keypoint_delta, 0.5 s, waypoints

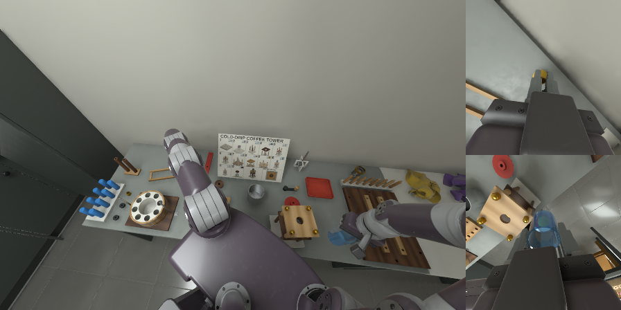R 384 609 95, 1 100 -1, 82 -1 -57, 58. L -385 857 694, -24 86 44, 88 0 48, 12. Base. Head 39 54. Camera 963, 0 81 58, 100 0 0

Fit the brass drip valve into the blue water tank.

R418505564495498487501500517 L558415470496500496516500510 B500500500 E499500
